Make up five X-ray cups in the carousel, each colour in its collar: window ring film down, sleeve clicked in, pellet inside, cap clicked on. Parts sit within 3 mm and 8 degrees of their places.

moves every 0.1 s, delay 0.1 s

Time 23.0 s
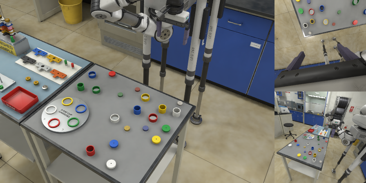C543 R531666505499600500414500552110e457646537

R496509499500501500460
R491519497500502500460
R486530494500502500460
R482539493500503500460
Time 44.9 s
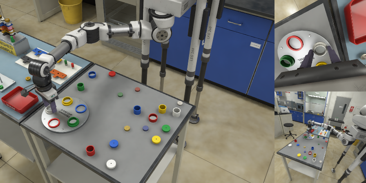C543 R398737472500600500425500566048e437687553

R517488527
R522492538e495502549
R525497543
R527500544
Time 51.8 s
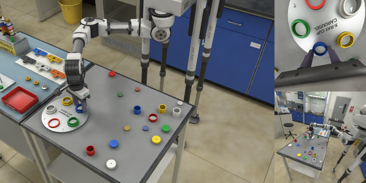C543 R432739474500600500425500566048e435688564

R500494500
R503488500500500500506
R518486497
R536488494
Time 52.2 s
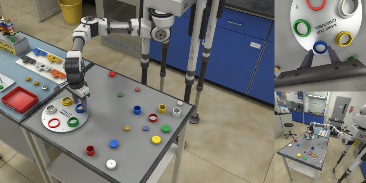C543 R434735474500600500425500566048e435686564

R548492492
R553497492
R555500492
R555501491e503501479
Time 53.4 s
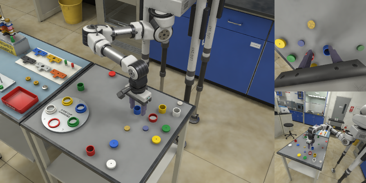C543 R503733464500600500425500567054e444682533

R537506495
R524507496
R512505498
hold
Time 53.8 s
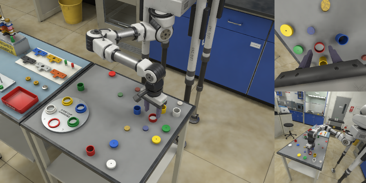C543 R514736463500600500425500567054e449682525

hold
hold
R500508500
R499515500
R499514500
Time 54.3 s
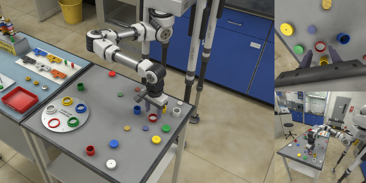C543 R514738463500600500425500566054e448683525

R500508500500500500482
R500504500
R500503500
hold
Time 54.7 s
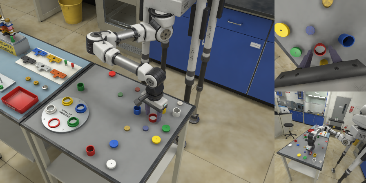C543 R514741463500600500425500566054e448685525

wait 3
R500500500500500500496
hold
hold
R500494500
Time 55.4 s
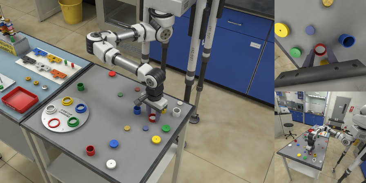C543 R514741463500600500425500566039e448685525

R497488499
R482484498
R465484497
R451488497
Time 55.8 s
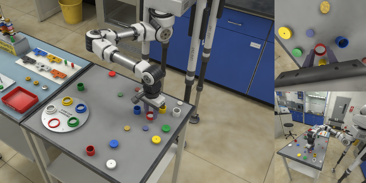C543 R507736462500600500425500566039e446682529

R445493496
R443497495
R443498495
R443498496
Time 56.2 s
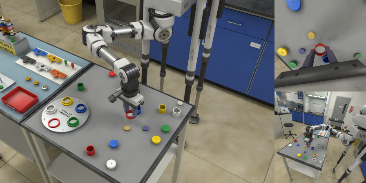C543 R483734460501600500425500566039e441683540

R443498496
R443498495
R443497495
R443497495
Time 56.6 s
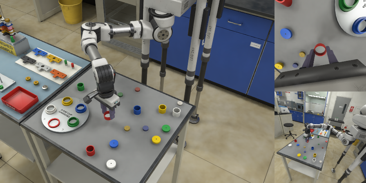C543 R459733457501600500425500566039e439683545

R443497496
R443498496
R443497495
R443497495499500502500
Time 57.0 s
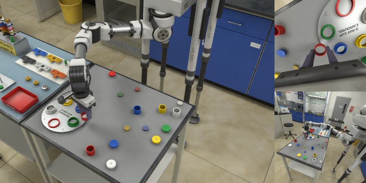C543 R435732455501600501425501566039e439683545

R444498495
R445500495
R449502495
R462506496
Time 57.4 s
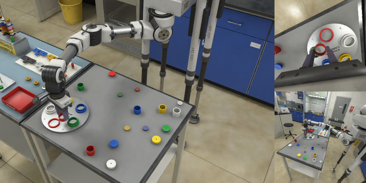C543 R412732453501600500425501566039e442683538

R477509498
R489507498
hold
hold
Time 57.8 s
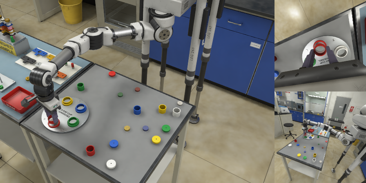C543 R405734452500600500425500566039e443684534

R501500500
R500501500
R501504500
R501507500
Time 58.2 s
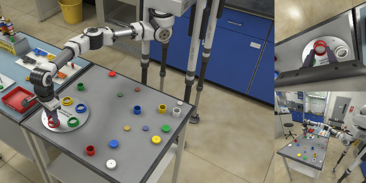C543 R406735452500600500425500566039e443685535

R500506500
R500505499
R501504499
R500503500
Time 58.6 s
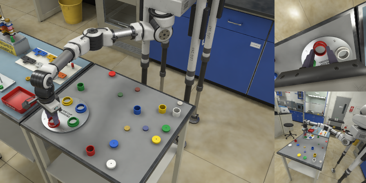C543 R406737452500600500425500566039e443686535

R500503500
R500503500
hold
hold
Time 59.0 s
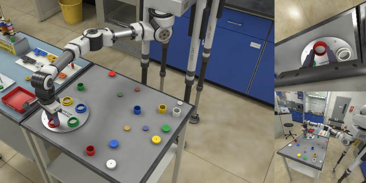C543 R406738452500600500425500566039e443686535

hold
R500502500
R500503500500500500510
R500502500500500500509
hold
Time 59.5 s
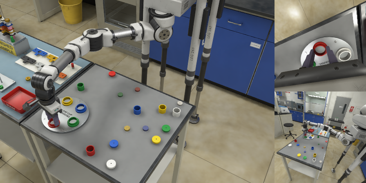C543 R406739452500600500425500566039e443687535

hold
hold
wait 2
R500494500
R502488499
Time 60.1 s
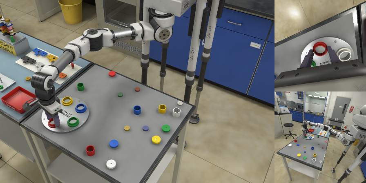C543 R406739452500600500425500566048e443686535

R514484489
R527486478
R536491470
R539495468
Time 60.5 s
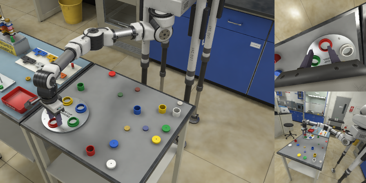C543 R413733446500600500425500566048e446683530

R541497467
R541498466
R541499466
R542499466
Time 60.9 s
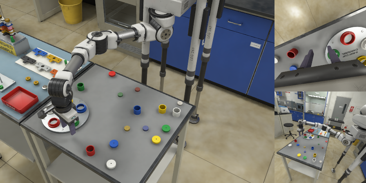C543 R431732432500600500425500566048e453683519

R540500468
R536501471
R527504478
R518506485
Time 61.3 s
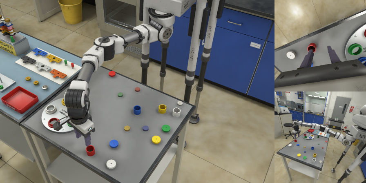C543 R447732420500600500425500566048e462683508

R508505493
hold
hold
hold
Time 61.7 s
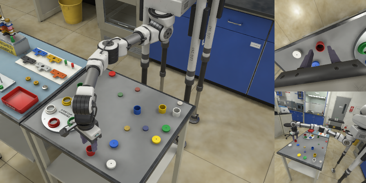C543 R450734417500600500425500566048e463684506

R500508500
R501515500
R500515500
R500509499500500500483
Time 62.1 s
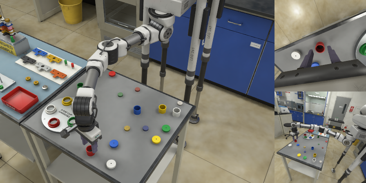C543 R451738417500600500425500566048e463686507

R500505500
hold
R500501500
hold
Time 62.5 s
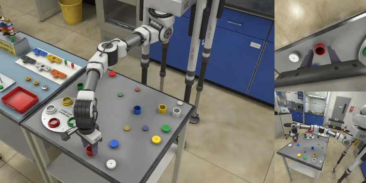C543 R450740417500600500425500566035e463686507

hold
hold
R500500500500500500496
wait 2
R500494500
R498488502
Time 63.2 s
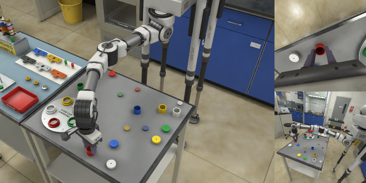C543 R451739417500600500425500566033e463686507

R487484511
R474484521
R464487529
R460490532
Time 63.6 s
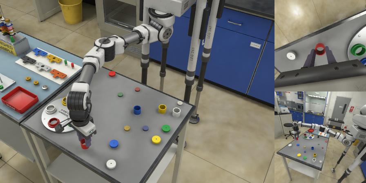C543 R441732424500600500425500566033e457683513

R458493534
R459494534
R458494534
R459494533
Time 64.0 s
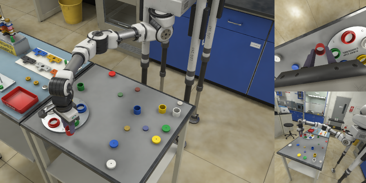C543 R423730439500600500425500566033e449681525

R460495532
R463497530
R471501523
R481504515
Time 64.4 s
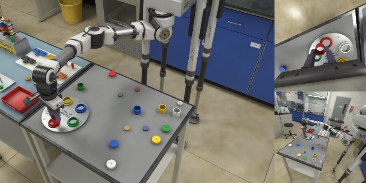C543 R408728451500600499425501566033e444681533

R491504507
hold
hold
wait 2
R501504500
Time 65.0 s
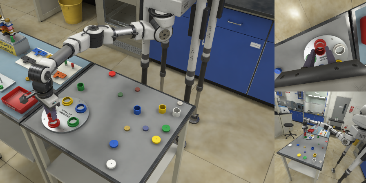C543 R405729452500600500425500566033e444681534

R501508500
R500509500
R500507499
R501507500e498507498
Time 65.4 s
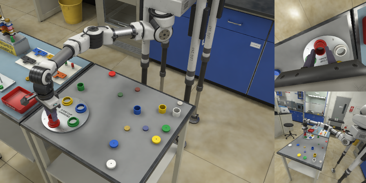C543 R406732452500600500425500566033e444683534

R501508500
R500508500
R500507500
R500504500
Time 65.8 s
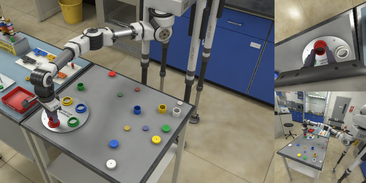C543 R406736452500600500425500566033e443685535

hold
hold
hold
R500501500500500500510
R500501500500500500508
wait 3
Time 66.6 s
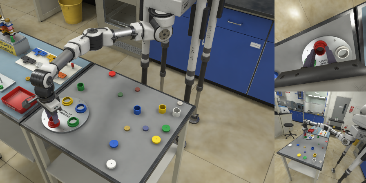C543 R406736452500600500425500566041e443686535

hold
R500498500
R500494500
R500490500
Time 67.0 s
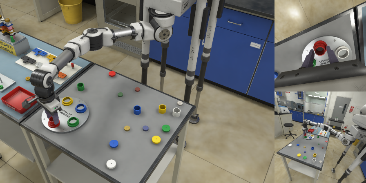C543 R406735452500600500425500566041e443685535

R500491500
R500495500500500500481
R500499500
R500502500
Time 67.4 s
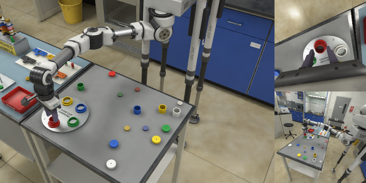C543 R406733452500600500425500566039e443684534

hold
hold
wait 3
R500503500
R500506500
